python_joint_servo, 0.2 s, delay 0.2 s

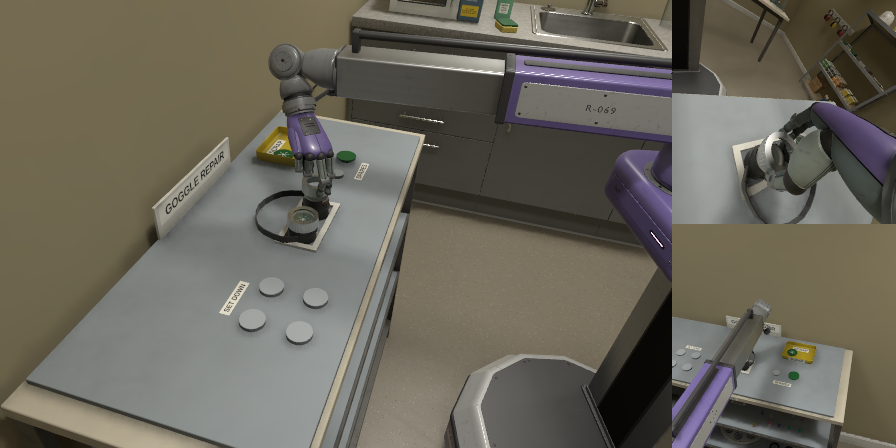R joints 15 88 270 29 -112 -126, 711 -100 931, 0 0 -100, -44 90 0, 52, tips 14 13 122, 23 80 123, 6 81 123, -8 28 65, -17 31 56. Torso joints 663. Base. Camera 686 752 1467, -2 -80 -60, -100 -2 5
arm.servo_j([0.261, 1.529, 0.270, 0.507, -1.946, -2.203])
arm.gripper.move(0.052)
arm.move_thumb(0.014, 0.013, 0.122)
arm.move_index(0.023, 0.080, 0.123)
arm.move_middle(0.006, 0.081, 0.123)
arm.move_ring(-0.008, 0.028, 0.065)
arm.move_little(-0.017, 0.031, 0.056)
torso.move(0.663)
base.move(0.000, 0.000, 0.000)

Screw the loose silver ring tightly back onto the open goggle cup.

arm.servo_j([0.260, 1.525, 0.273, 0.499, -1.952, -2.220])
arm.gripper.move(0.038)
arm.move_thumb(0.016, 0.043, 0.114)
arm.move_index(0.022, 0.064, 0.121)
arm.move_middle(0.005, 0.065, 0.119)
arm.move_ring(-0.008, 0.028, 0.064)
arm.move_little(-0.017, 0.031, 0.057)
